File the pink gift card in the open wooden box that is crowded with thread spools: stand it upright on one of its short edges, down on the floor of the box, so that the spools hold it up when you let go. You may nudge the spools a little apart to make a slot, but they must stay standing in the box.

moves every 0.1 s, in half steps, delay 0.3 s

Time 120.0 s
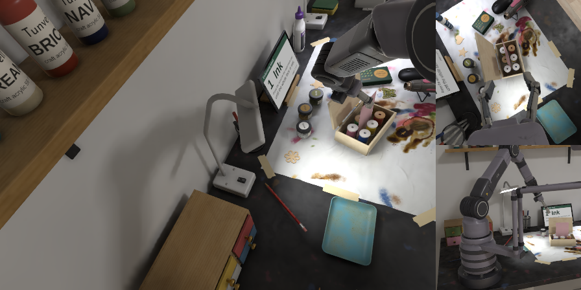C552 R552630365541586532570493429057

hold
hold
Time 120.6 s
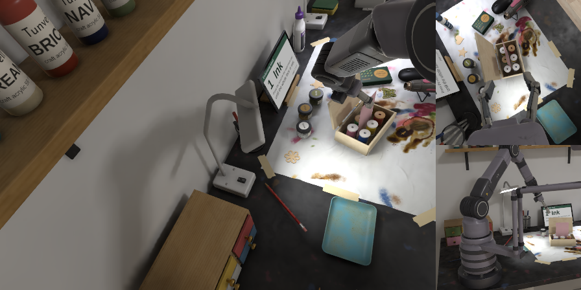C552 R552630365541586532570493429057

done
